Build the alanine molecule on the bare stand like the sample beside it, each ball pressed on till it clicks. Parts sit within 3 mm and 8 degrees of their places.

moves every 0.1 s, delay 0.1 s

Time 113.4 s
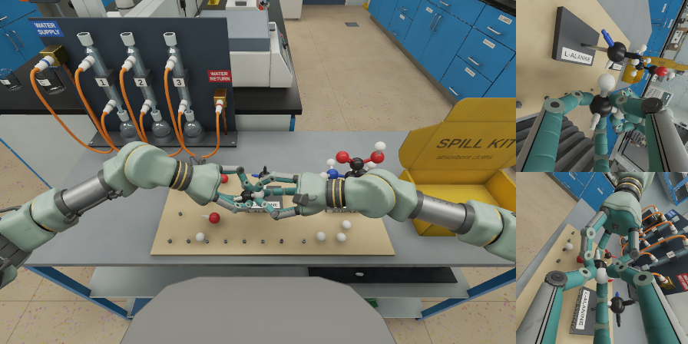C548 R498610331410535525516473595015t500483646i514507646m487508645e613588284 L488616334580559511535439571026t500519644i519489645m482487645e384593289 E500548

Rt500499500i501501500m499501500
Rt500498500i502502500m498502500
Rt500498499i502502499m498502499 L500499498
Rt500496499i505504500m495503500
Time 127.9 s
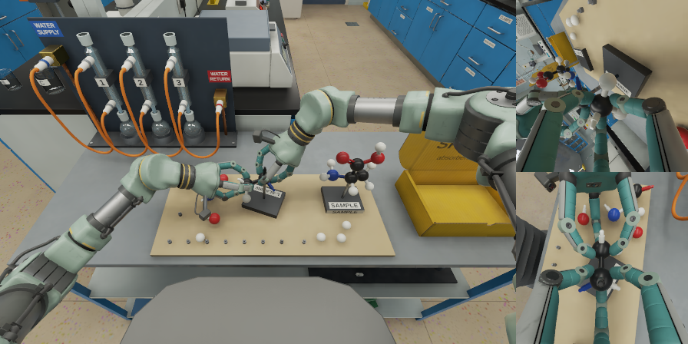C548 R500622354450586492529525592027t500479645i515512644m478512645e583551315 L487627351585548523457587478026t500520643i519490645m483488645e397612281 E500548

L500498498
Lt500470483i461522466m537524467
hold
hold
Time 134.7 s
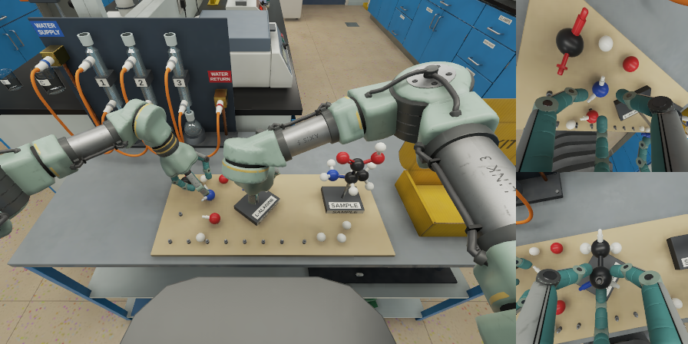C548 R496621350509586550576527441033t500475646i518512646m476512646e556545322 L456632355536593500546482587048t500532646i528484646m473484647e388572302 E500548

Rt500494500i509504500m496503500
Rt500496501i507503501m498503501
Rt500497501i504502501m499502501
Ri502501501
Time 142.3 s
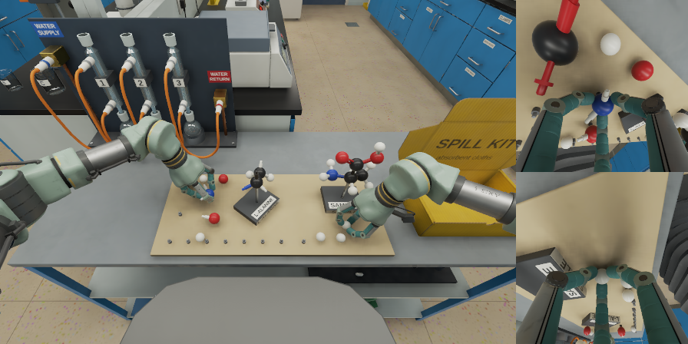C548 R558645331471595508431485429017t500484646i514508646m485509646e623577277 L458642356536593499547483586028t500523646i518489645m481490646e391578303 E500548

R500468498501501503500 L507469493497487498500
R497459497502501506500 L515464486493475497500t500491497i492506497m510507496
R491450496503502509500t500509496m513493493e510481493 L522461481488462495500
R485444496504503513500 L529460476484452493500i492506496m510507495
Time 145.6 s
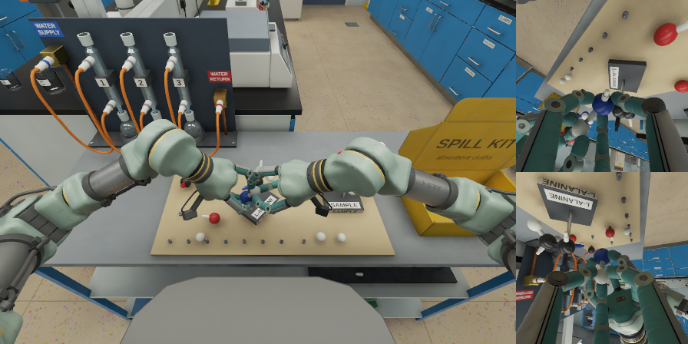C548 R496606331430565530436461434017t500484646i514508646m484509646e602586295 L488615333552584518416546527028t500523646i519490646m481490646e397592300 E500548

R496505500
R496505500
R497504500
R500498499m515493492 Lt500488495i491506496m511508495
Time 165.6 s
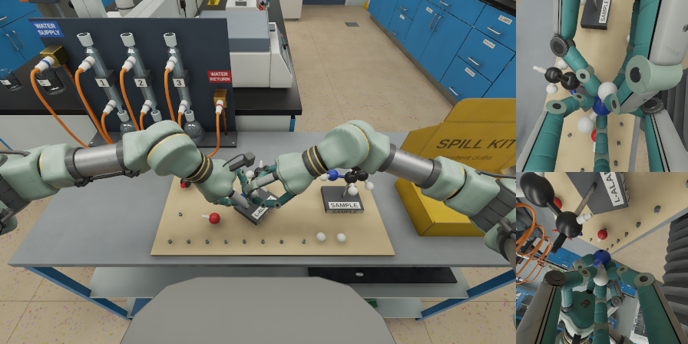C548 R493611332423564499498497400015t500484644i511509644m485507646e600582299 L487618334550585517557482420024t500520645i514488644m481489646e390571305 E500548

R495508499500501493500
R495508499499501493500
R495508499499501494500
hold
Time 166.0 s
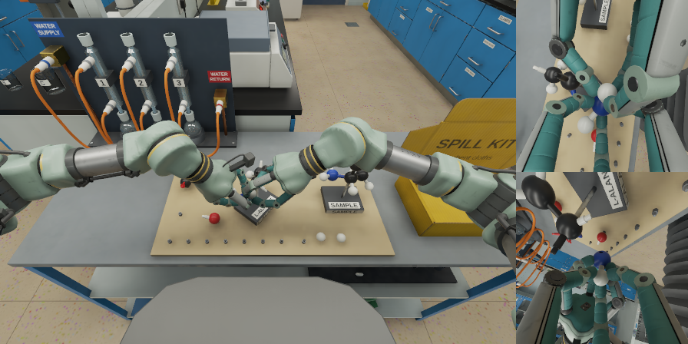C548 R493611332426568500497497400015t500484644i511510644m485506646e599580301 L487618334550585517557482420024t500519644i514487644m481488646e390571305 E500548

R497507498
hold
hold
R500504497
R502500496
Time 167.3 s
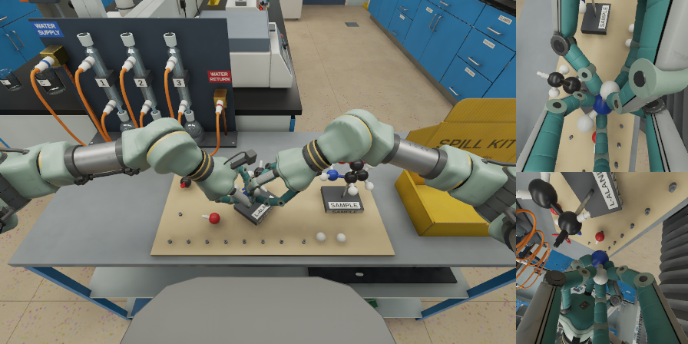C548 R495608331429570500496497400016t500483645i512509645m485506646e600577302 L488615334552584517556482419024t500521645i516490644m483489645e390570305 E500548

hold
Rt500526484i470481474m534483473
R500499499 Li464519469
hold
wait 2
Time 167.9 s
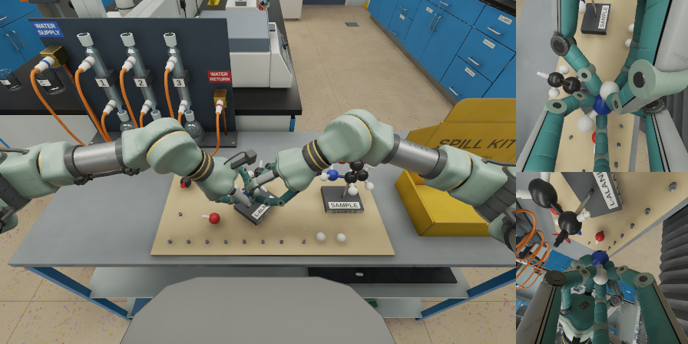C548 R495608331429570500496497400016t500483645i512509645m485506646e600577302 L488615334552584517556482419024t500521645i515490644m483489645e390570305 E500548

hold
R500499499 Li464519468m536524467
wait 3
Rt500521488i474484480m528485480
Rt500509496i489493494m512494494
Rt500499500i501500500m499500500
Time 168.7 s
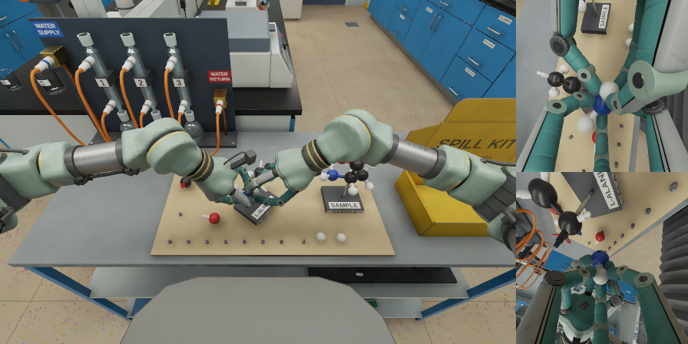C548 R495608331429570500497497400016t500483645i512509645m485506646e600577302 L488615334551584517556482419024t500521645i515489644m482489645e390570305 E500548

Rt500498500i502501500m499501500
Rt500498500i502502500m498502500 Lt501467478m536525468
Rt500498500i503502500m498502500
Rt500499499
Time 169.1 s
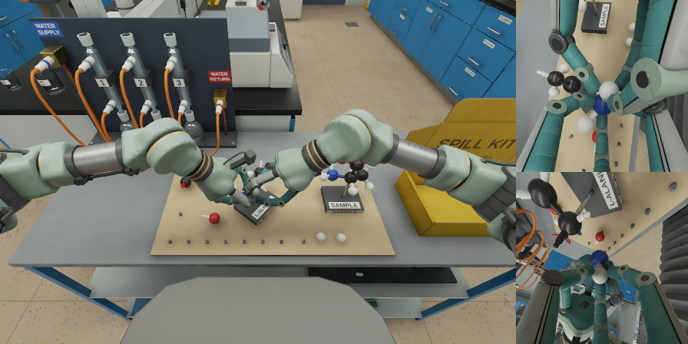C548 R495608331429570500496496400022t500479646i514510645m483507646e600577302 L488616334551584517556482419024t500521645i515489644m482490646e390570305 E500548

Rt500499499
Rt500500499 Li466520470m538524467
hold
R500498499 Lt501468479i468522471m540523466
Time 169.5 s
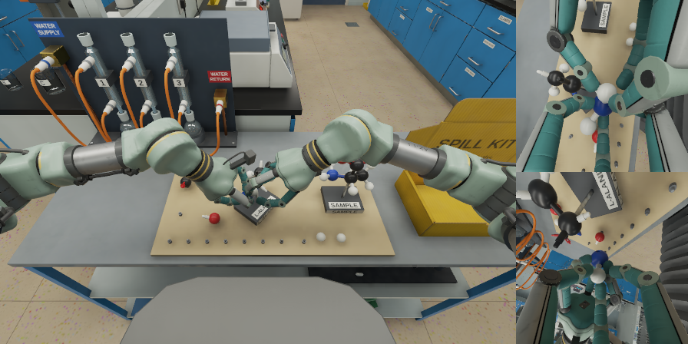C548 R495608331429570500496496400026t500477645i516512646m482508646e600577302 L487616334551584517556482419025t500521644i512487643m479491646e390570305 E500548

R504494498
R509490498 L500499499499499500500
R515483499501499500500t500501500 L499498499496496498500m541522466
R519479502502497499500t500497501i505502501m495504500 L498498499491490496500
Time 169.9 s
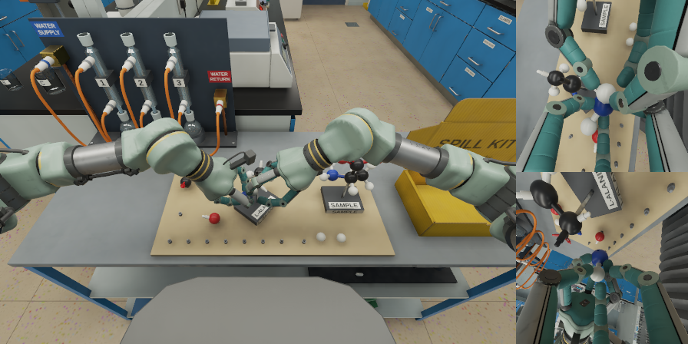C548 R496607331429570500496497400026t500477645i516512646m481508646e601576301 L487616334551584517557482420025t500521644i512487643m479491646e390570305 E500548

R518479510507491496500t500492501i510505501m490507500 L495497500482481492500
R512484520512483492500t500492501i510504501m491507500 L492496501473472489500
R503494531517472489500t500494501 L489496502466465487500i469523471
R495503538520463487500i504501500 L488496502462462486500
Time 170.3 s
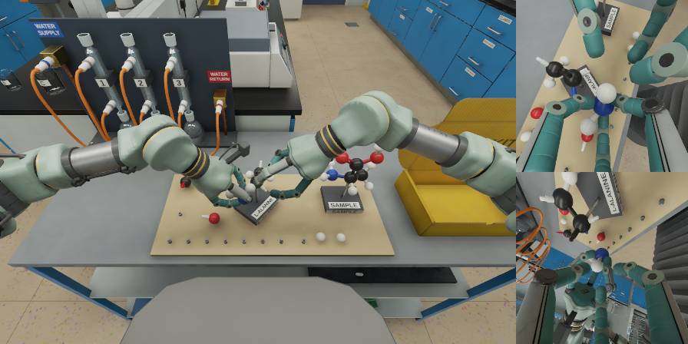C548 R502601334431573499505503400042t500471646i524515647m474514647e603570302 L486615334554583512568465436025t500521644i512487643m479491646e388573303 E500548

R491513539520458488500 L488496502460461486500
R490519536519457489500 L488496501458461486500m541521465
R492520527516463492500 L489496500457461487500
R494516518511471495500 L489497500456462488500
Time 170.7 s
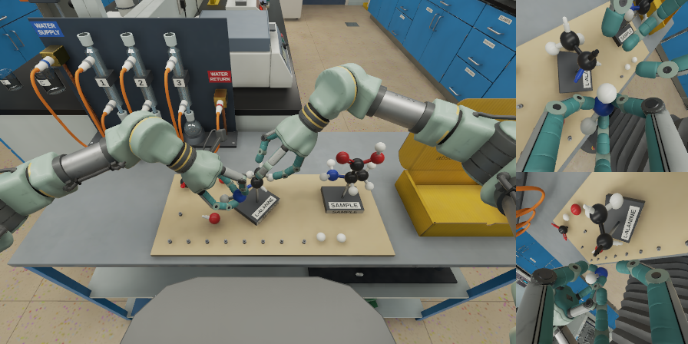C548 R500605347445583488548520415048t500468647i528516647m472516647e590561312 L483614334564577502577436493024t500521644i512487643m480491646e385579298 E500548

R497510509507483498500 L489497501455463489500
L489498501455464490500i469524472m541521466
L490499501454464491500
L490500501453465491500
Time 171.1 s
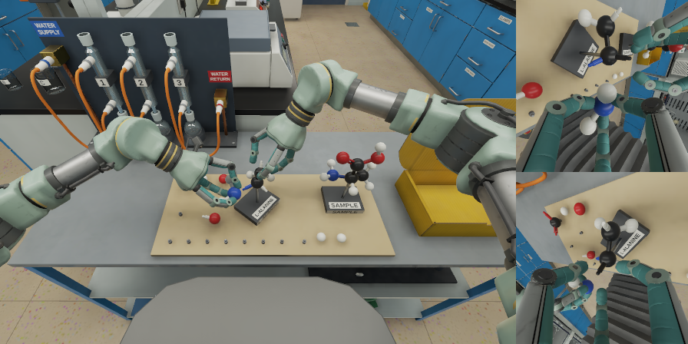C548 R499609351453586483569525433048t500468647i528516647m472516647e582559316 L479613335575566495557441557024t500521644i512488643m480490646e383585292 E500548

L490501501452466491500
L489501501451467491500
L489502500450468491500
L489502500450469491500i468524470
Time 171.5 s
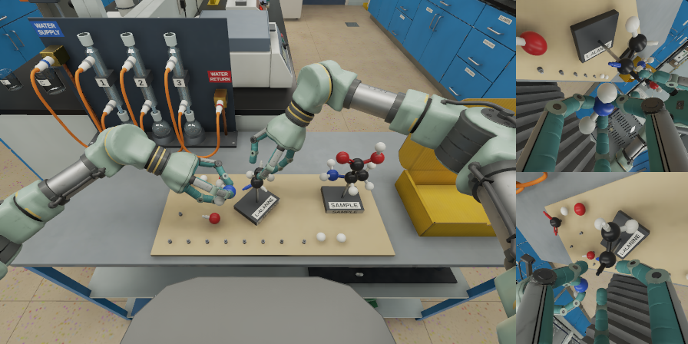C548 R499610352453586484570525433048t500468647i528516647m472516647e581559316 L476613336583555493521481596024t500520644i513488644m480490646e381591287 E500548

L490503500450470491500
L490504500449471490500
L490505500448472490500
L489505500448473489500
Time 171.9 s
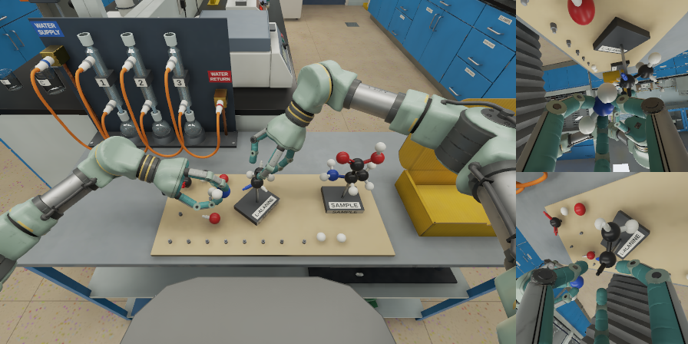C548 R499610352453586484570525433048t500468647i528516647m472516647e582559316 L472614336591542495487538591024t500521644i513488644m481490646e379595281 E500548

L489506501447474489500
L490506500447475488500
L490507500447477487500
L490508499447477487500
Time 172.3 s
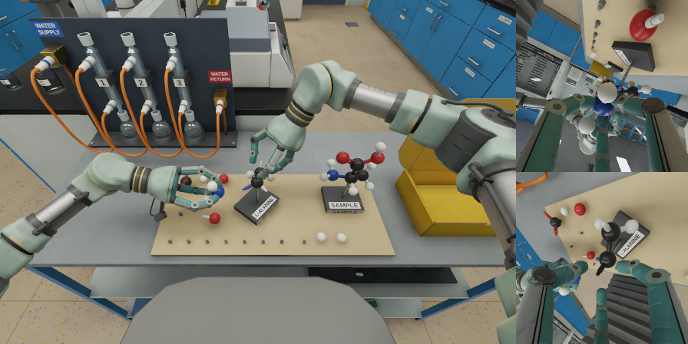C548 R499610352453586484569525433048t500468647i528516647m472516647e582559316 L469616337596529502473585545024t500521644i513488644m481490646e377600274 E500548

L490508500447478486500e498512480
L490508500447478485500
L491509499447479483500
L491509499447480482500
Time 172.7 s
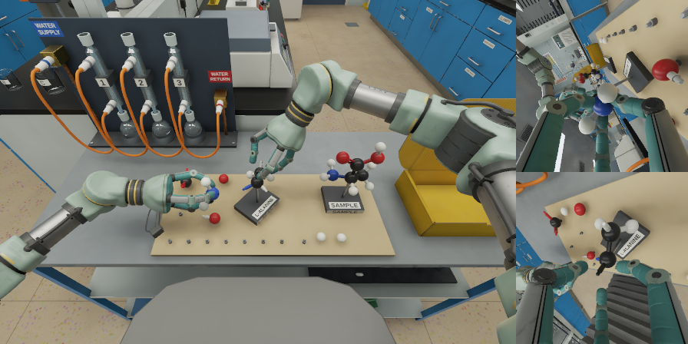C548 R499610352453586484569525433048t500468647i528516647m472516647e582559316 L465619338597518515487595473024t500521644i513488644m481490646e376604265 E500548

L491509499449481481500
L491509500452483482500
L493507499461486485500
L495505499471490488500
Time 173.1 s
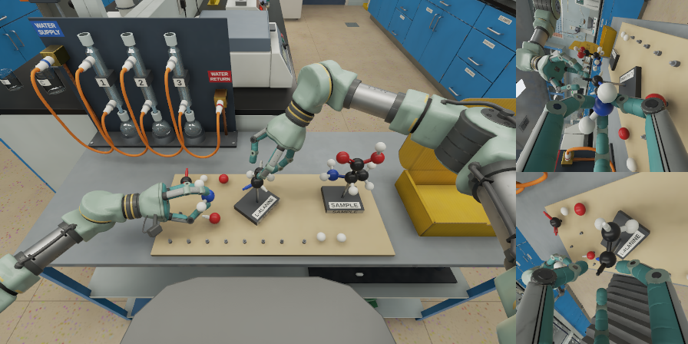C548 R499609352453586484569525433048t500468647i528516647m472516647e582559316 L462622338596511527512569428024t500521644i513488644m480490646e374605260 E500548

L498502499483494493500
Lt500471482i473522476m537519472
Lt500476487i479519484m531515480
hold
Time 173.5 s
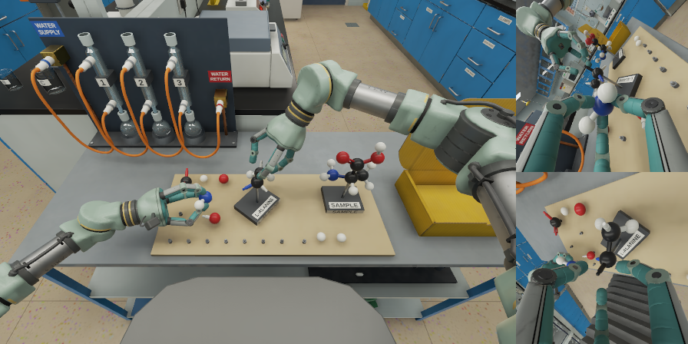C548 R499609352453587484570525433048t500468647i528516647m472516647e582559316 L460624338594509533526545415024t500521644i513488644m481490646e373605257 E500548

Li477518483m530516480
hold
Li474517481m528518481
hold
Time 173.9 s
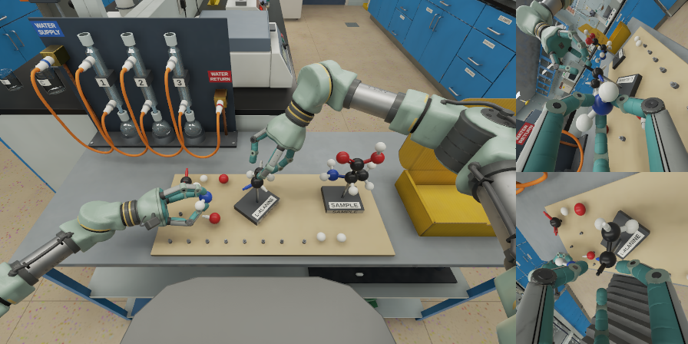C548 R499609352453587484570525433048t500468647i528516647m472516647e582559316 L460624338594509533526545415025t500521644i516489645m482488646e373605257 E500548

R502499499 L502498498
hold
hold
R502499498 L501499499
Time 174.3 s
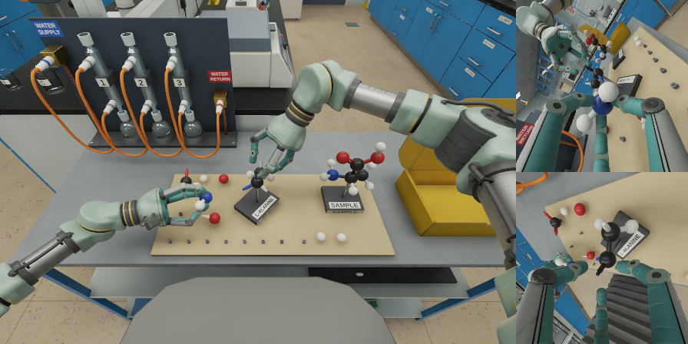C548 R499610352453587484570525433048t500468647i528516647m472516647e582559316 L460624338594509533526545415025t500521644i516489645m482488646e373605257 E500548

Li474517481m527519481
hold
hold
R499503499
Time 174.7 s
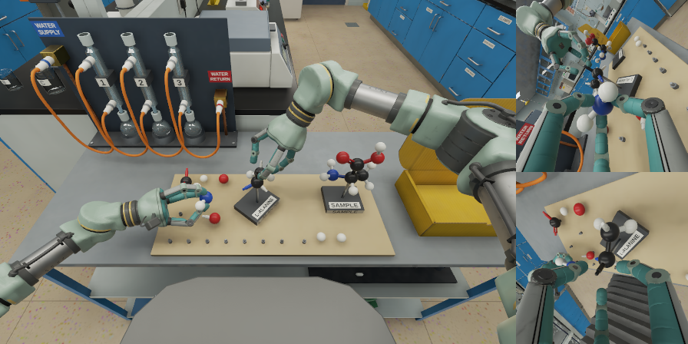C548 R500610352453587484569525433048t500468647i528516647m472516647e582559316 L460624338594509533526545415025t500521644i515489645m482489646e373605257 E500548

R497508498
R495516498500499499500
R494521497
R494523497
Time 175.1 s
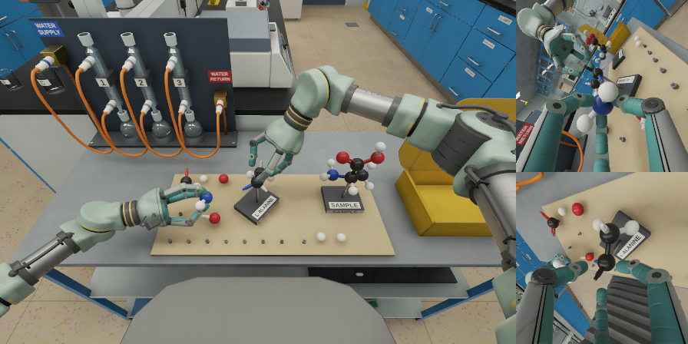C548 R498613351453587483570525433048t500468647i528516647m472516647e581560316 L460624338594509533526545415025t500521644i515489645m482489646e373605257 E500548

R495521497 Lt501476487i474516481m527519481
R496516497
R498511498
R499506498
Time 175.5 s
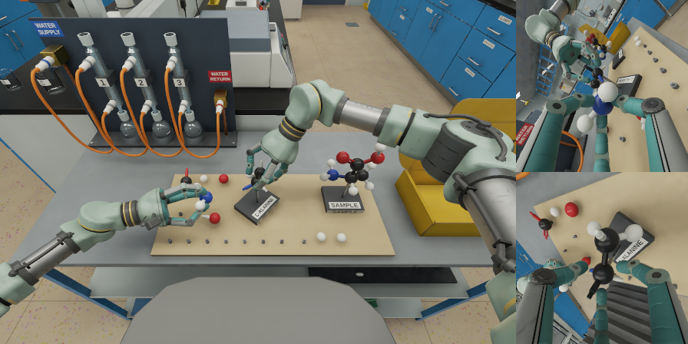C548 R496620351454587483570525433048t500468647i528516647m472516647e579564316 L460624338594509533526545415025t500521644i515489645m481489646e373605257 E500548

hold
R501500499
Rt500505500i496498500m504498500
Rt500512500i490494500m510495500
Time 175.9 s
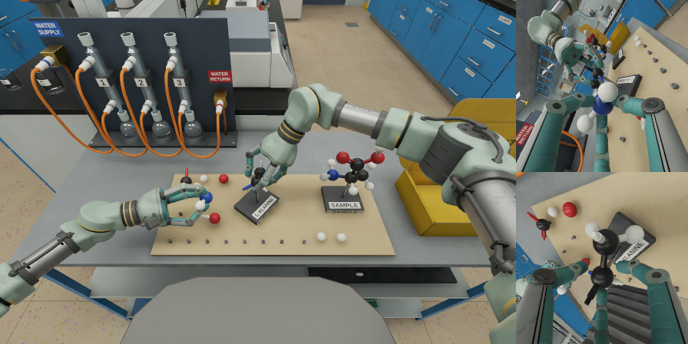C548 R496622351454587483570525433048t500468647i528516647m472516647e578566316 L460624338594509533526545415025t500521644i515489645m481489646e373605257 E500548

Rt500512500i490494500m510495500
Rt500505498i494497498m506497498
Rt500515492i482489489m519489489
Rt500528484i468481476m533481476
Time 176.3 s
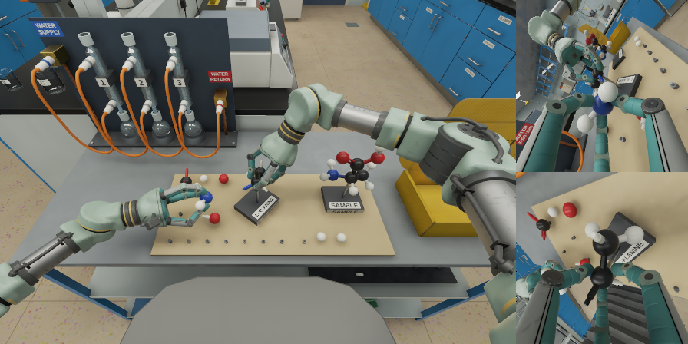C548 R496622351454587483570525433031t500477647i520512646m479512646e578566316 L460624338594509533526545415025t500521644i515489645m481489646e373605257 E500548

Rt500531481i465480472m536479471
Rt500528484i468482477m532481476 Lt501476487i474515481m527520481
Rt500530482i465480473m535479472
Rt500533479i462478468m538477467
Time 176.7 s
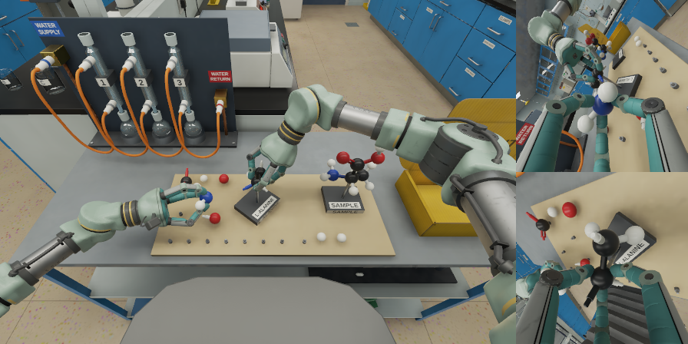C548 R496622351454587483570525433028t500478645i519511645m480512645e578566316 L461624338594509533526545415025t500521644i514488644m481489646e373605257 E500548

hold
Lt501476487i475517482m529519480
Lt501475486i475517481m530519479
L504500500t501474485i474518480m531519477
L510503502t501474484i474518479m532519476
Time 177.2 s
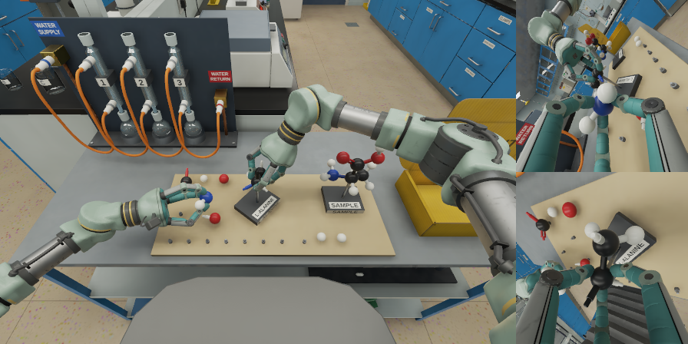C548 R496622351454587483570525433028t500479645i519511645m480511645e578566316 L461624338594509533526545415025t500521644i513488644m480490647e373605257 E500548

L519508505t501473484i473519478m533520476
L529512509t501472483i472519477m534520474
L535512511t501472483i472520477m534521474
L537509511
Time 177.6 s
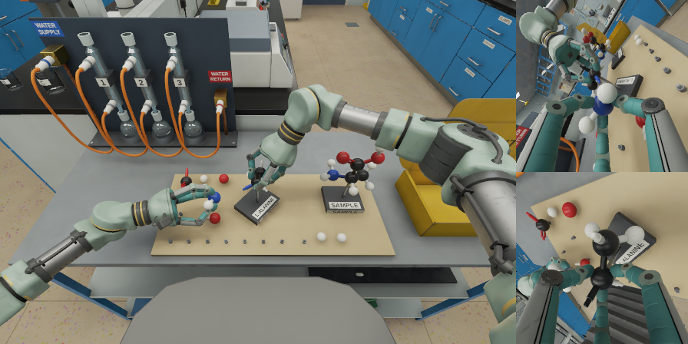C548 R496622351454587483570525433028t500479645i519511645m480511645e579566316 L467627340594508533526545415025t500520644i513488644m480490647e377607260 E500548

L532503510
L523498507e516508513
L514496504e510504508
hold
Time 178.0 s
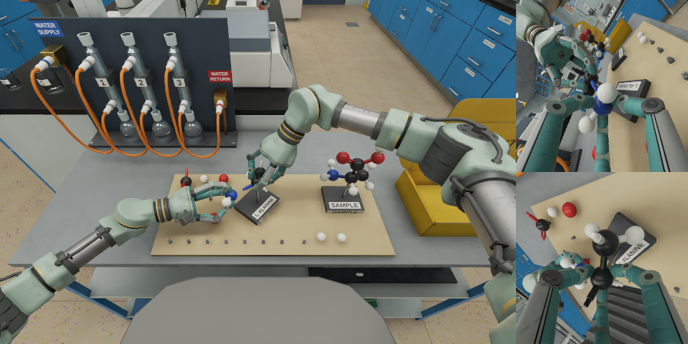C548 R496622351453587483570525433028t500478645i519511645m480511645e578566316 L477629344594509533526545415025t500521644i513488644m480490647e383611266 E500548

hold
hold
L502498499
L503497499503498502500
L505496498506497504500
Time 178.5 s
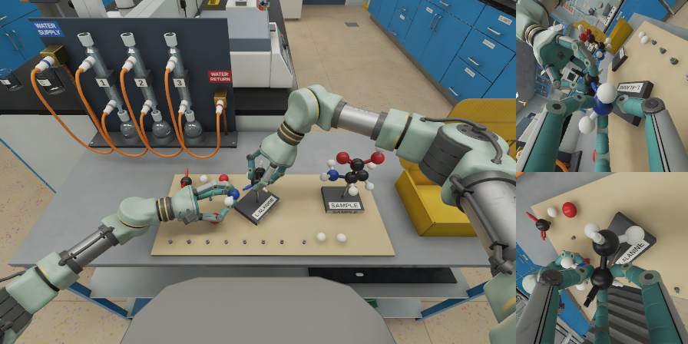C548 R496622351454587483570525433028t500478645i519511645m480511645e578566316 L478629344594509533526546415025t500521644i513488644m480490647e384612266 E500548

L507495498507496504500
L508495498506497504500t501472483m535520474
L508495500504498503500
L507495501
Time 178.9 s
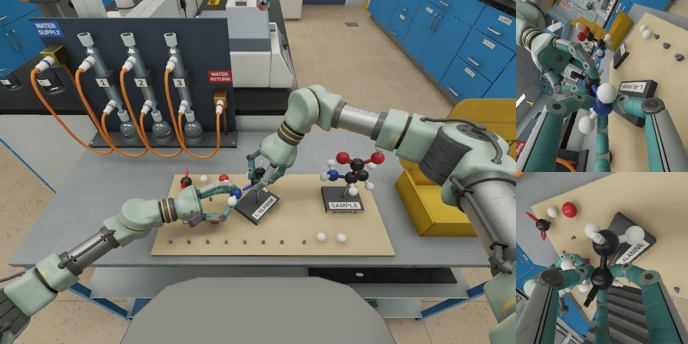C548 R496622351454587483570525433028t500478645i519511645m480511645e578566316 L480628344592510537527552419025t500520644i513488644m480490647e384612266 E500548

L507496501
L508496501
L508496501
L508496501
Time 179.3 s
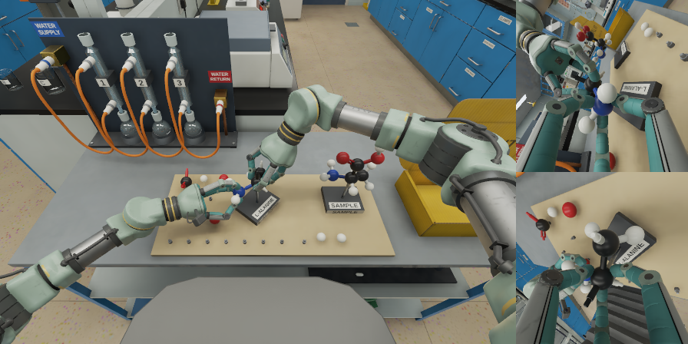C548 R496622351454587483570525433028t500479645i519511645m480511645e578566316 L482627345592511538527554420025t500520644i513488644m480490647e384611267 E500548

Ri463478469m538476467 L507496501
R501498498 L501498498t501468478i468523470m539523466
Lt501468478
R500499498 L500499498t501468478
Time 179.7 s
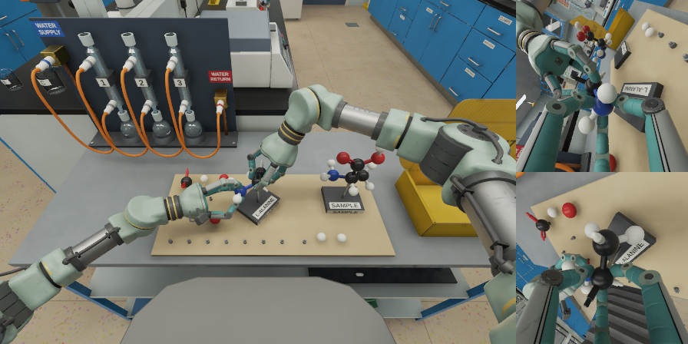C548 R496622351454587483570525433027t500479645i519511645m481511645e579566316 L482627345592511538526554420024t500520644i513488644m480490646e385611268 E500548

Lt501468479i468524470
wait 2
R499499498t500528483i467480475m533478474 L503497500
R497500497t500523488i473483482m527481481 L505497500
R494501496 L507496501
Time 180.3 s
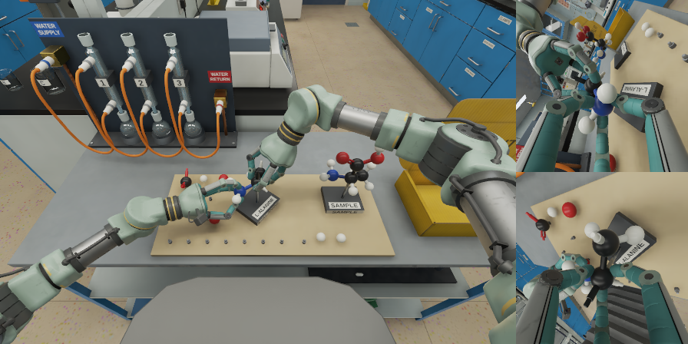C548 R496622351454587483570525433028t500479645i519511645m480511645e578566316 L482627345592511538527554420024t500520644i513488644m480490646e384611268 E500548

R492502495t500527485i469481477m531479476 L510495502
R490503494t500530482i465479473m534477472 L512494503
R488503494t500532479i462477468m536475468 L513493503t500469481i468523470m541523464
Ri461478467m537477468 L513493503501500499500
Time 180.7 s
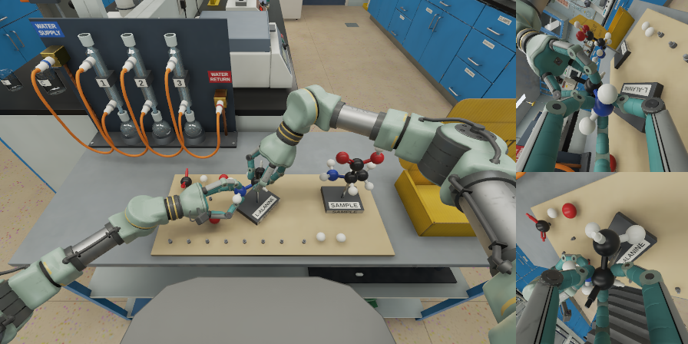C548 R495622351454587484570524433027t500480645i520511645m482512644e578566317 L482627346592512538526554420024t500521644i513488643m480490646e384610269 E500548

R489503493
Ri460477467m536476469
hold
hold
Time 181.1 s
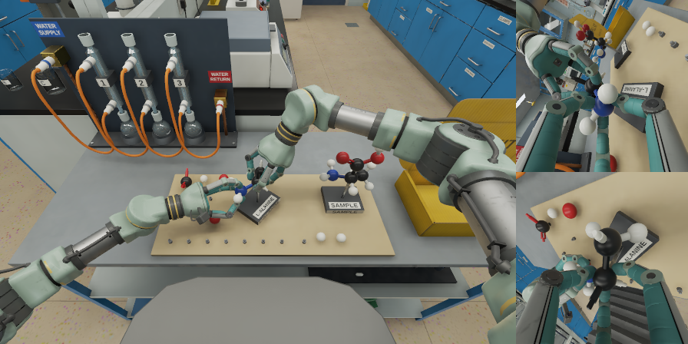C548 R495623351454587484570524432027t500481643i523512645m485514642e577566317 L483627346591512539527554420024t500521644i513488643m480491646e384610270 E500548

Rt500529482m533476472
R497497496t500525484i457478466m529480475 L507497500
R500496497 L504499497
R504495499 L501500496
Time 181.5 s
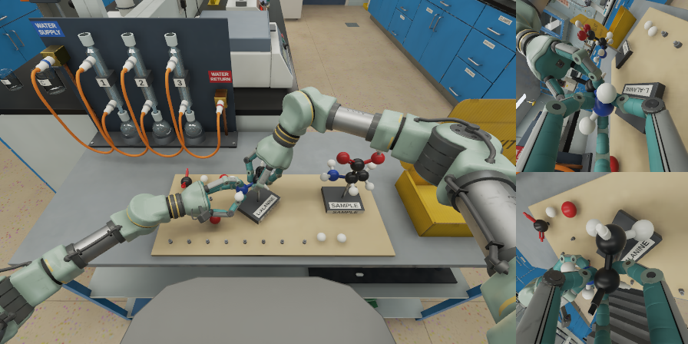C548 R494624350455588484571524433020t500485642i524510646m489508641e577566317 L484626346592512539527554420024t500521644i513488643m480490646e385610270 E500548

R507494501 L498501496
R509494502 L497502496
Rt500526483m530483474
Li467524468
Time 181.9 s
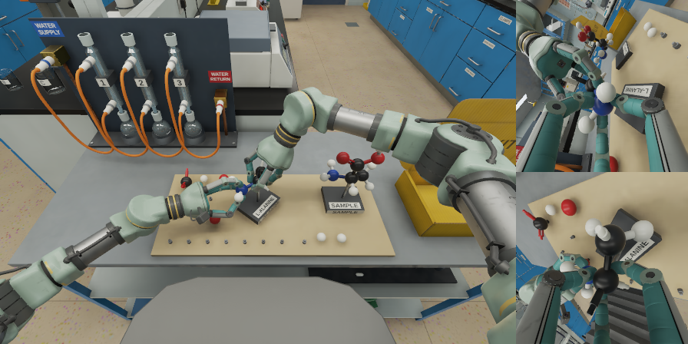C548 R494624350454587483571524434020t500484643i523509646m488507642e577567316 L483626346592511538527554420024t500520644i513487644m481490646e385611269 E500548

hold
L497501497
hold
R501499499500500500500 L501498499
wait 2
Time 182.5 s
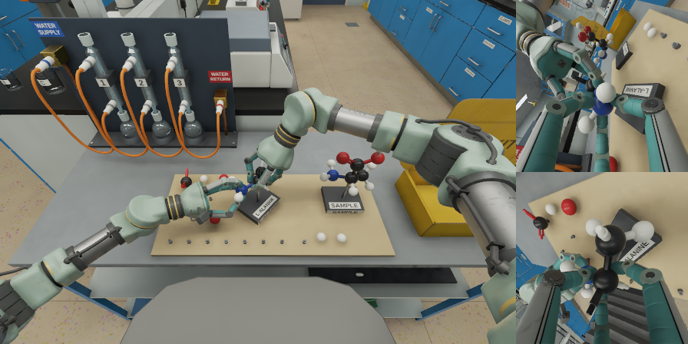C548 R494624350454587483571524434020t500484643i523509646m488507642e577567316 L483626346592511538527554420024t500520644i513487644m481490646e385611269 E500548

hold
R503498499
R501499499500500500500 L501499499500500500500
hold
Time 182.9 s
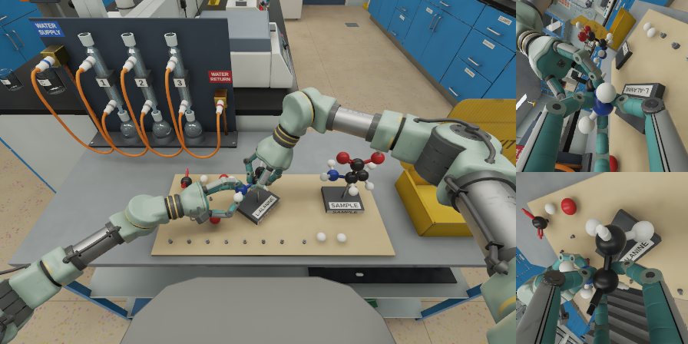C548 R494624350455588483572524435020t500484643i523509645m488506642e577566317 L483626346592511538527554420024t500520644i513488644m481490646e385610269 E500548

L502499499
hold
R503498499
Rt500523486i463482474m526486479 Lt500473485i470521474m536521471
Rt500510495i482491492m512494493 Lt500488495i486510492m517510491
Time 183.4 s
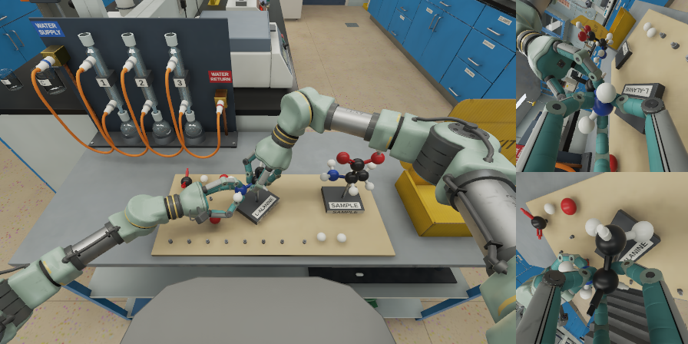C548 R494624350456588483572523435019t500484643i523509645m488505642e576566317 L483626346592511538527553420024t500520644i513487644m481490646e385610269 E500548

Rt500499500i500500501m500501500 Lt500501500i500500501m500500501
Rt500498500i501501500m499501500 Lt500502500i501499500m499499500
Rt500498500i502502500m498502500 Lt500503500i502499500m499499500
Rt500498499i502502499m498502499 Lt500503500i503499500m498499500
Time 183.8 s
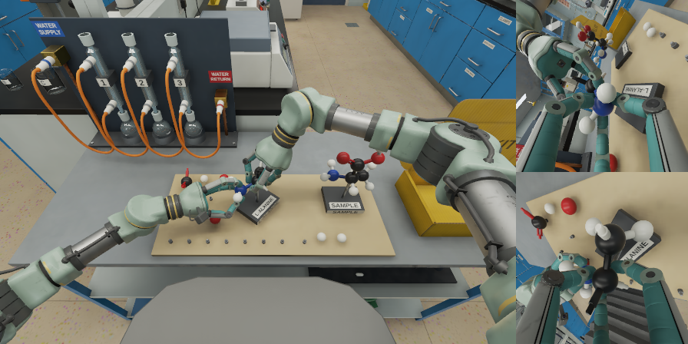C548 R494624349456588483572524435024t500481644i525509646m486506643e576566317 L483626346592511538527554420029t500523645i514486645m478489647e385610269 E500548

Rt500491501i506505500m490507502 Li503499500m499499500
Rt500489502i505506501m488509503 Lm500499499
Rt500489502i502504501m489508503
Rt500495501i499502500m494504501 Lm500500499
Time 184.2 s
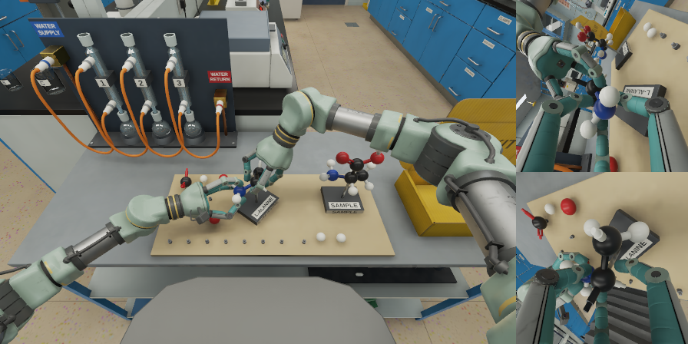C548 R494624350455588483572524435041t500472645i529514646m478512645e576566317 L483626346592511538527554420034t500526645i517485644m476487647e384611269 E500548

Rm498501501
R504493501500501501500i499500500 L495499497
R509484503 L489500494501500500500
R513473505500502502500 L479498490502500501500
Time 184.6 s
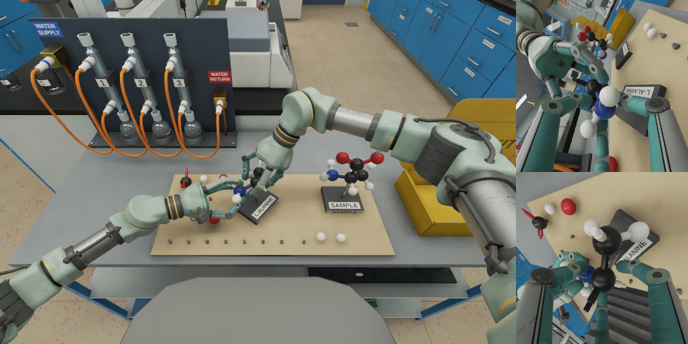C548 R494624350455588483572524434049t500467646i529516646m472516646e576566317 L483626346592511538527554420035t500526645i517485644m476487646e384611269 E500548

R513465503500501501500t500502500i498499500m502499500 L472494488503501503500t500503501i505499501m497498501
R515458500501501500500t500504500i496498500m504498500 L465485489507502509500t500505501i508498501m496497500
R518452496501501498500i496498500m504498500 L460474493513504516500t500505501i508499501m496497500
R525447490503503497500t500501500i499500500m501500500 L459463498520507525500t500504501i506499501
